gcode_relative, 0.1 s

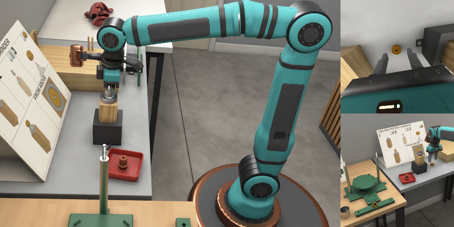R 619 -112 60, 3 0 -100, -2 100 0, 52. Camera 644 882 724, -19 -79 -58, -98 15 12

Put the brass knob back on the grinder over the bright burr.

G91 G1 X0.4 Y-0.1 Z-0.1
